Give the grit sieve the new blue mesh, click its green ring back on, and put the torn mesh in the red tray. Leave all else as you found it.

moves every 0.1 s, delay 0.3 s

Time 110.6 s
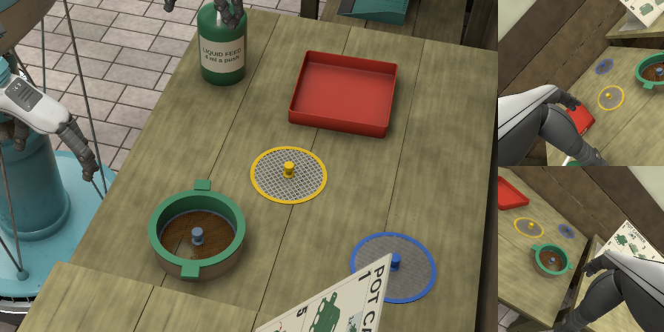C548 R430687426500600500593500462096t515488623i521606624m504606625e346676430 L478682503500600500407500538096t515512623i521394624m504394625e475643583

hold
B503496500
B509486500
B517473499
B525463498
B529457498
B529455499
B526459499
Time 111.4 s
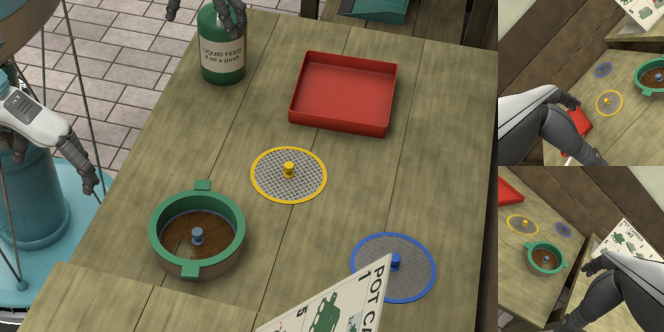C548 R432686417500600500593500462096t515488623i521606624m504606625e347676423 L480682494500600500408500538096t515512623i521394624m504394625e477643576

B521468499
B514480499
hold
hold
hold
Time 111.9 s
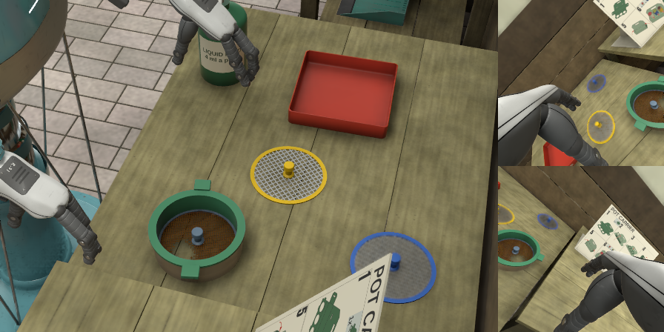C548 R436687390500600500592500462096t515488623i521606624m504606625e352676397 L485682467500600501408500538096t515512623i521394624m504394625e482643549

hold
hold
hold
hold
R502503503500496500500t500503501i500497501m500497500 L500503497499500500500t500497501i500503501m500503500
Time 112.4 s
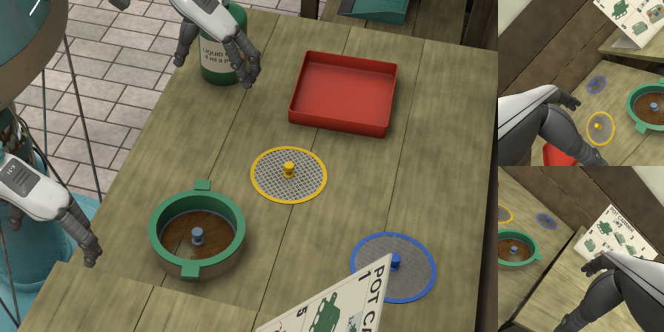C548 R437687390500600500592500462096t515488623i521606624m504606625e352676395 L485682467500600500408500539096t515512623i521394624m504394625e483643547

R505506505500492501500t500508501i500492501m500491500 L499507494498499500500t500492501i500508501m500509500
R508508509499487501500t500512501i500489501m500488500 L498509493498499501500t500488501i500511501m500512500
R510510511499484501500t500512500i500488500m500488500 L499508493498499501500t500488500i500512500m500512500
R511512512499482501500t500511500i500489500m500488500 L499509493498499500500t500489500i500511500m500512500
R511512512499481502500t500504500i500498500m500498500 L498511491497499500500t500488500i500511500m500512500
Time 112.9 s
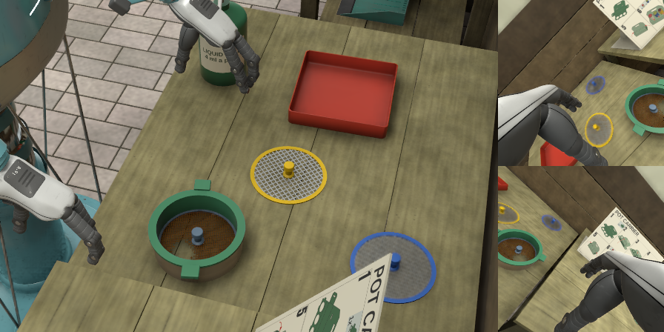C548 R438688392499600500595501469092t515493624i521599626m504601625e352676394 L485684466500600498407500538092t515507624i521401626m504400625e482644546

R512511513499481502500t501518500i500489500m500493500 L498513489496498501500t500486500i500512500m500512500
R512512513499481501500t500503500i500497500m500496500 L498515488496498501500t500488500i500511500m500512500
R511512513500481501500t500512500i500492500m500495500 L498515488496498501500t500489500i500512500m500512500
R511512513500481501500t499495500i500502500m500499500 L497515488496498501500t500491500i500511500m500511500
R511512512499482501500 L498516487496499501500t500492500i500506500m500505500
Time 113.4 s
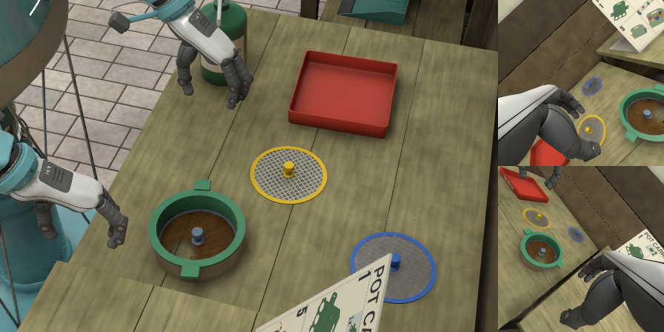C548 R444694398497600497600503502060t516511625i521585626m504588625e356674390 L484690461498600493406501535054t515487624i521419626m504418625e481648544

R512512512499482502500 L498516487496499500500t500497500i500504500m500504500
R512511511499481502500 L498516487496498500500t500501500m500501500e495507492
R513511510499481501500 L497516487496498501500t500494499i500506499m500504499
R513512508500481501500 L497516487496498501500t500498500i500501500m500501500
R514512507500482501500 L497516487496498501500i500499500
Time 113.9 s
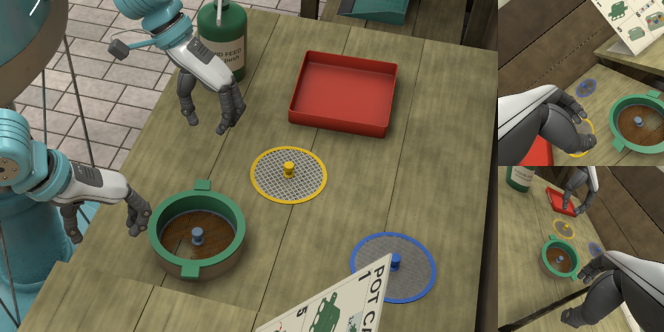C548 R450701405495600493592507539062t515508625i521585626m504585625e364673386 L482699453497599486405502532031t515477625i521431626m504431625e477654540

R515511505499482502500 L498515487496498501500
R515512504499481502500 L498516487496498501500m500499500
R516512503499481501500 L498516487495498501500
R516512501499481501500 L498516487496498500500
R516511501499481501500 L498515488496498500500
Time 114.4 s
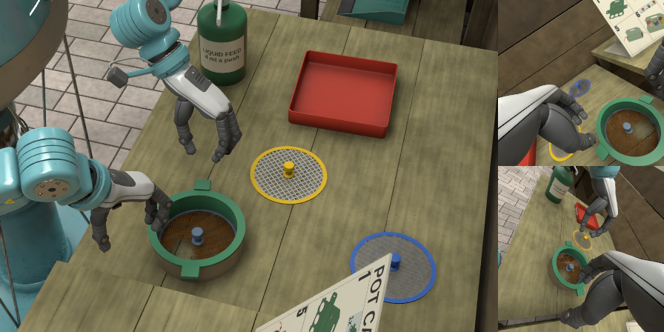C548 R458708409495599490573510568062t515508625i521585626m504585625e376671384 L481707446496598479404502528028t515475624i521432625m504432625e473659535

R517511501500482502500 L497514488496498501500
R517512501499482502500 L498514488496498501500e495505492
R517512500499481501500 L498514489496499501500
R517512500499481501500 L499512490497499500500
R517511500499482501500 L498510491497499500500
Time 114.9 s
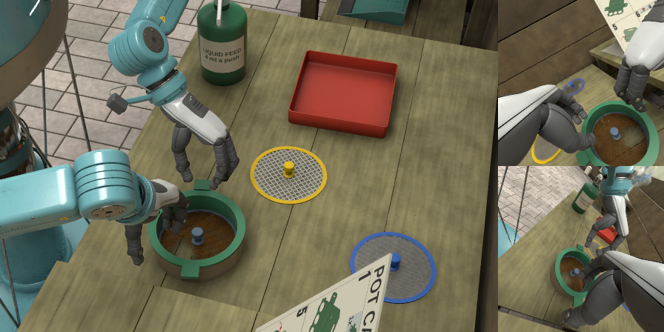C548 R466713409496599488549512586062t515508625i521585626m504585625e387669385 L480715439496596472403503525028t515475625i521431625m504431625e469662532

R516511501499482501500 L499508493498499500500
R514510500499483502500 L499507495498499501500
R511508500499487501500 L499506495
R508505500499491500500 L499506495499499500500
hold
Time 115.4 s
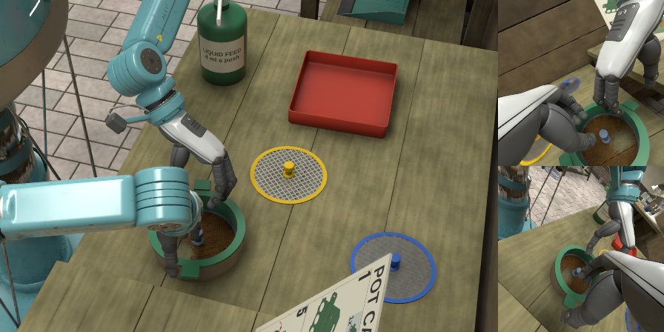C548 R474720409498599485517515597062t515508625i521585626m504585625e403665389 L479720434496595468403503523028t515475625i521431625m504431625e466665528

R501501500 L499501499499500500500
hold
L500500500
hold
R500503500t500504500i500496500m500495500 L500505499
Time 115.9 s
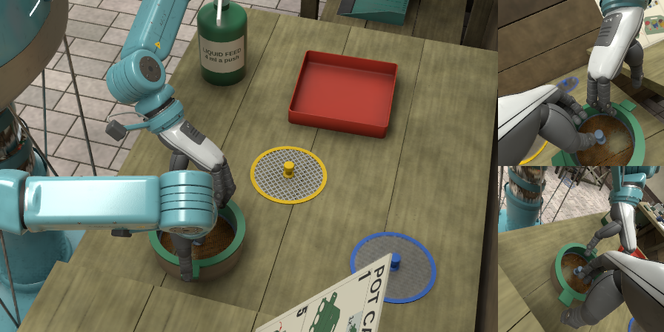C548 R477722409499599484506516599062t515508625i521585626m504585625e410662392 L479722433495594466403503522028t515475625i521431625m504431625e465666527

R500509500 L499515496
R499513500i500496500m500495500 L499523494
R499515500t500504500i500495500m500495500 L499526494
R500514500t500504500i500495500m500495500 L499524495e492503489
R500513500i500495500m500495500 L499520497
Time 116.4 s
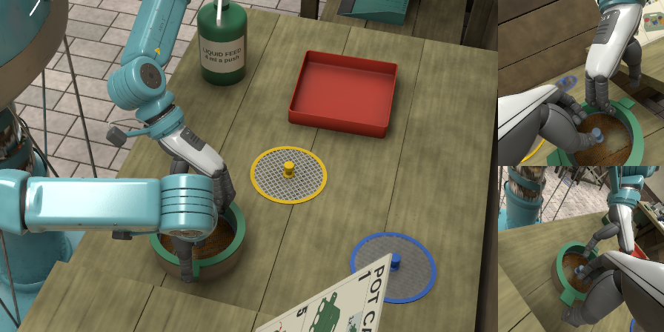C548 R477724409499599484506516599056t515511625i521582626m504581625e411662393 L479726432495594466403503522028t515475625i521431625m504431625e463667526

R500509500t500504500i500494500m500495500 L500515498
Rt500504500i500494500m500495500 L500513501
R500501500t500504500i500494500m500495500 L499513502
Rt500505500i500494500m500495500 L499516503
Rt500505500i500494500m500495500 L499518504m499497503
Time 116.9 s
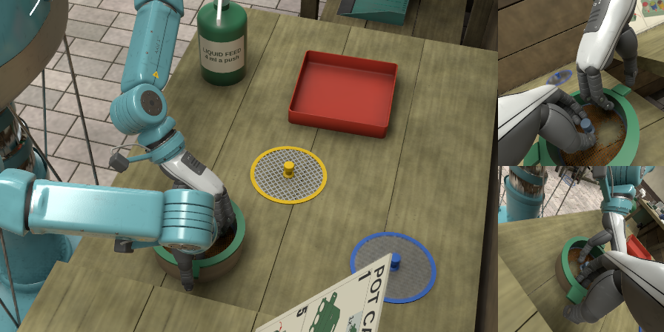C548 R477730409499599484506516599043t515516625i521574626m504574625e412663395 L479736430496594465403504522028t515475625i521431625m504433624e459669522

Rt500505500i500494500m500495500 L499519504t498501500
Rt500501500i500498500m500499500 L499519504502499501500m499496504
Rt501510498i500493498m500497499
Rt502520495i500488496m500494497 Li500501499m499495503
Rt502526492i499483494m500491496 Lt499494499i500504499m499498502
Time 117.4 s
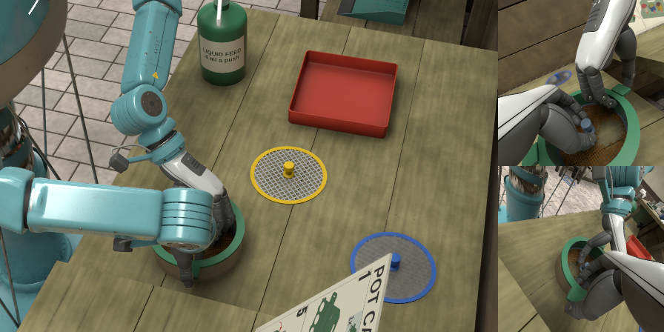C548 R477730409499599484506516599032t515521625i521567626m504568626e412662395 L479736429496593464403504523027t516475624i521431625m505434623e458669521

R501499499 Lt500489498i500507498m500500501
R501496499t502526492i499483494m500491497 Lt500483496i500510498m500502501
R501494499 Lt500483495i500509497m500503501
R502492499 Lt499488497i500506499
R501494499 Lt498496499i500501500m499498504
R501494499 L501515505t498500501i500499501m499496505
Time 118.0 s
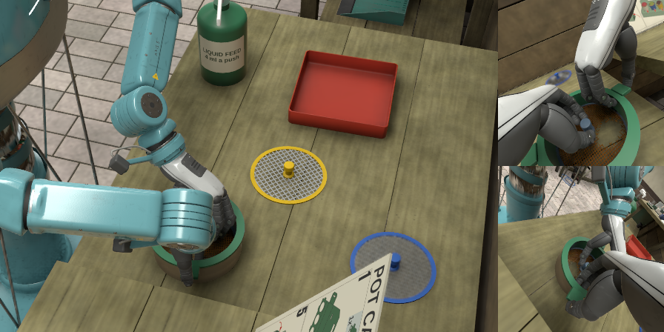C548 R477730409499599484506516599029t515523624i521566625m504567625e411663395 L479737429496594465403504523018t518469623i521438624m505434621e458669521

R501495500 L501512505t497503502i500498501m499494505
R501497500 L501506504t497505502i500497501
L501501503t497506502i500497501m499493505
L501495502t498506501i500497500
L500494501t499505501i500496500
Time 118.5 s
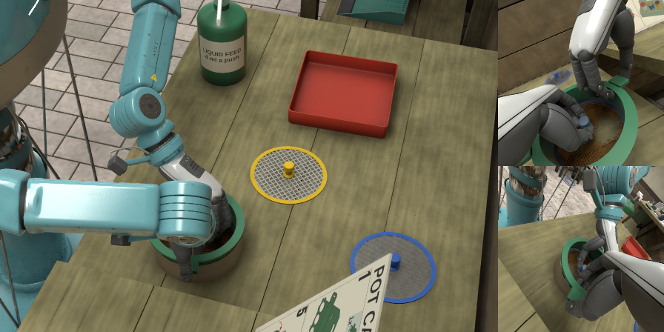C548 R477726409499599484506516599029t515523624i521566625m504567625e411662394 L478737429496594465403504523010t518464622i521439624m505439620e458670521

L501496500t499505501i500496501
R500500500 L500498500t500504501i500496501m500498501
hold
Lt500502500m500499500
hold
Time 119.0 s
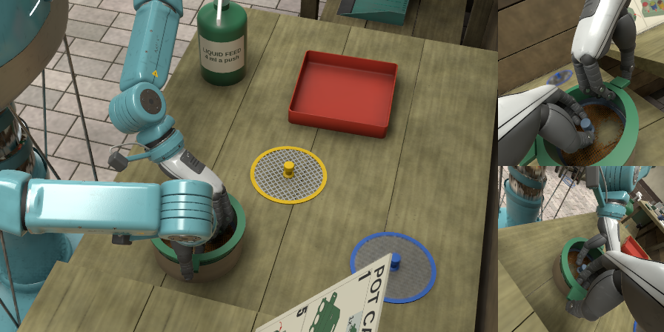C548 R477726409499599484506516599029t515523624i521566625m504567625e411662393 L478735430495594466403503522024t515472624i521434625m504433625e459669522

hold
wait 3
L500490501501501499500e507495502
R500500501 L500479502501503499500
R500496501 L501467503502504499500
R500491500 L501459504502505499500
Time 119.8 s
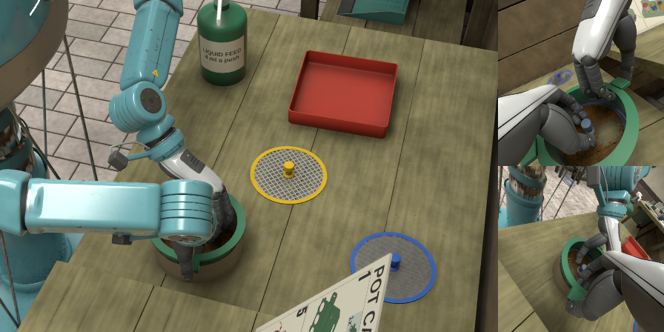C548 R477726409499599484506516599029t515523624i521566625m504567625e411662393 L478735430495594466403503522029t515475624i521431626m504431625e459669522

R500486499 L501453505503506498500e521482509
R500481500 L500452505503506498500e522480507
R500476500 L500454505503506499500e519480505
R498473498 L500458505503506499500e516482504
R491474491 L500467503502504499500e512485502
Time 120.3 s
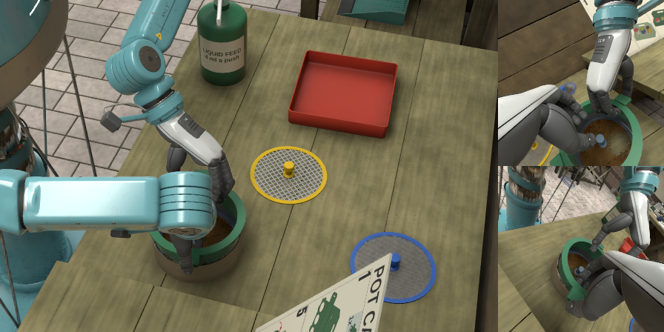C548 R477721409499599484506516599029t515523624i521566625m504567625e410662392 L479714432496595470405505531029t515475624i521431626m504431625e467663526

R482479481500501501500 L500479502502503499500
R473486470501502501500 L500489497503507498500
R465492462501503500500 L500498494505511497500
R461494458500503500500 L500508493505511497500
R461495458500503501500 L499518494504510497500
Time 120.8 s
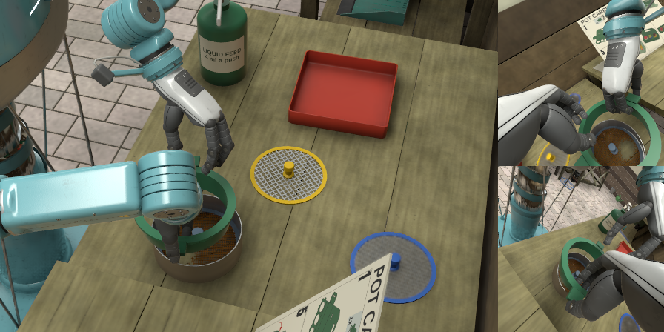C548 R470708402499599484507516598029t515523624i521566625m504567625e403660384 L478697434495597475409506541029t515475624i521431626m504431625e475654528

R463495459500503501500 L499529495505511497500
R465495462500503500500 L499536494506514496500e497503493
R472495470 L499540493507516496500e496502490
R481497480 L499540493507516495500e494503488
R491498490500501501500 L499539494506514496500e492504487
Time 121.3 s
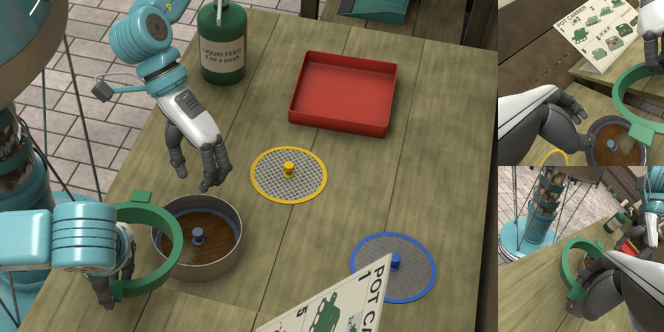C548 R452706382498599484512516598029t515523624i521566625m504567625e386658373 L478706431497599485419506558029t515475624i521431626m504431625e475654526

R497500497 L499536495505512497500
L499529496503508498500
L500524498502505498500
L500520499
L500517500
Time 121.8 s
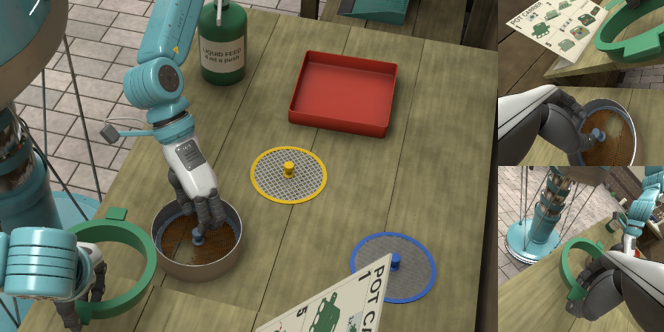C548 R445704375497599484514516598029t515523624i521566625m504567625e378656369 L478726428501600496437504577029t515475624i521431626m504431625e472655519

L500510500
L500504500
hold
hold
hold
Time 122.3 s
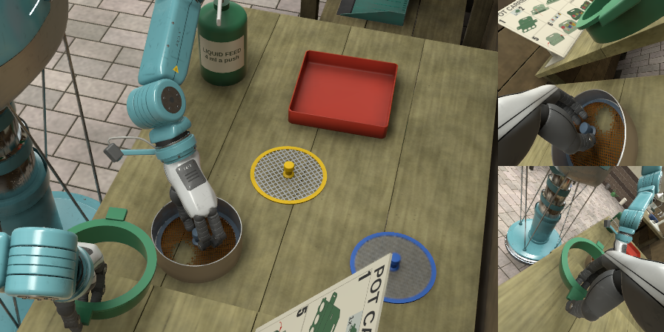C548 R445704375497599484514516598029t515523624i521566625m504567625e378656369 L478734428503600497439504579029t515475624i521431626m504431625e468659516

Lt500495500i500506500m500505500
hold
Li500506500m500505500
Lt500496500i500506500m500505500
Li500506500m500505500
Lt500496500i500506500m500505500
Lt500501500i500502499m500505500
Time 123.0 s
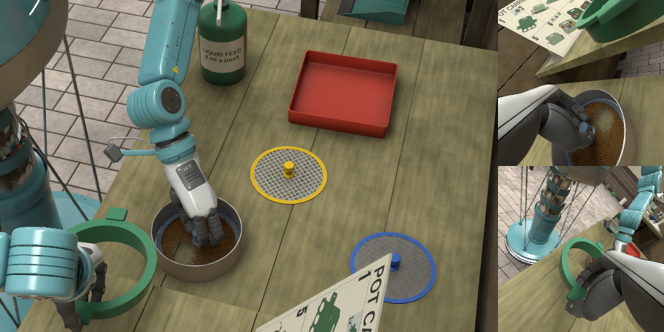C548 R445704375497599484514516598029t515523624i521566625m504567625e378656369 L478734428503600497439504579020t515471624i521437626m504436625e468659516

Lm500505500
Lt500496499i500504499m500501500
Lt501490498i499507499m500500499
Rt501525493m501490497 Lt501486497i499508498m500501499
Lm500502498
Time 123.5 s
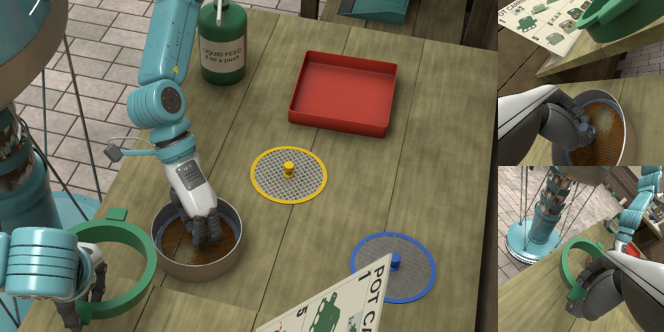C548 R445704375497599484514516598029t515523624i521566625m504567625e378656369 L478734428503600497439504579014t515471625i521442625m504443626e468659516

L500498501i500509497m501504498
L500494501
L500488501
L500483500t501488497
L500478500e511489503
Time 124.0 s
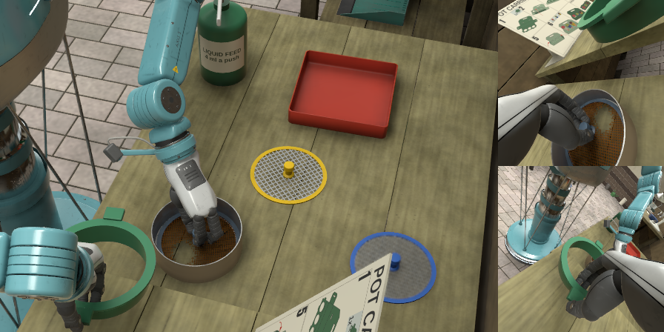C548 R445704375497599484514516598029t514523624i521566625m505567626e378656369 L478734428503600497439504579011t515468625i521443626m504442625e468659517

L500473500t501487496i498509497e513486503
L504474505
Rt504525493 L510479513t502486496
L519487525500501501500i499510496
R500500500 L527495535
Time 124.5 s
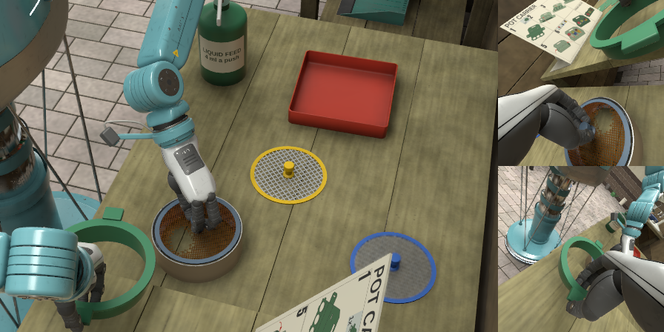C548 R445705375497599484514516598029t514523624i521566625m505567626e378656369 L478724428503600497439504579011t515469625i522443626m505442625e472655519

L531500541500501500500e514488539
L532501543500501500500
L532501543501502500500
L533501543t502485495i499511496
L533502543500501500500m500505498
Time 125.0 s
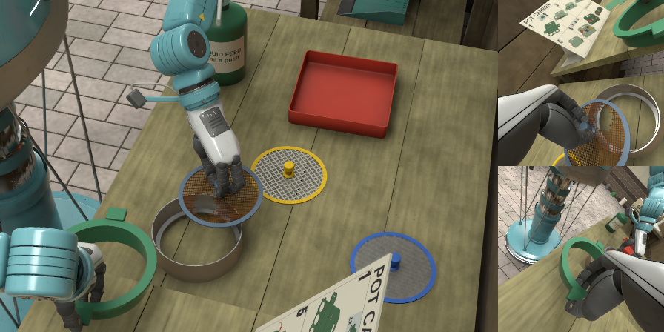C548 R445704375497599484514516598029t515523624i521566625m505567625e378656369 L489718442502600497440504580011t515468625i521443626m505442625e479649533

L533502543500501501500e503483532
L533501543500501501500e503481529
L532501543500501500500e502481526
L532502544500501500500
L533501543500502500500
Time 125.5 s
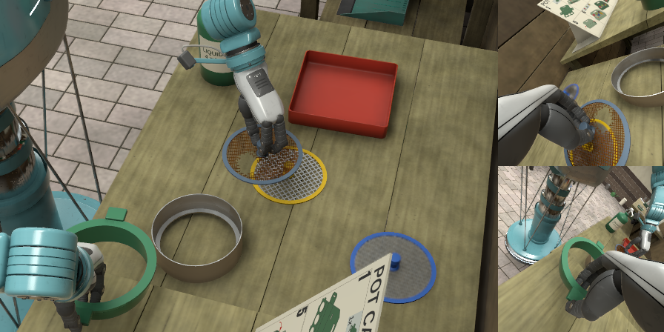C548 R445704375497599484514516598029t515523624i521566625m505567625e378656369 L506719465502600497442503581011t515468624i521443626m504442625e482642553

L531502541
L528502538501501500500
L525502535501501500500
L522501528
L519501522
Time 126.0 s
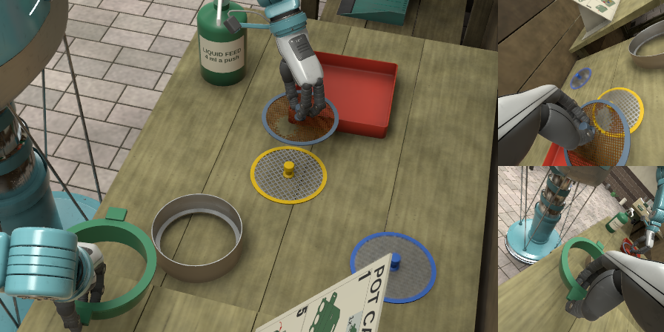C548 R445704375497599484514516598029t515523624i521566625m505567625e378656369 L522720488502600497444504583011t515468624i521443626m504442625e483632564

L516501519
L515502521
L519503526500501500500
L524506532
L521514529500501499500
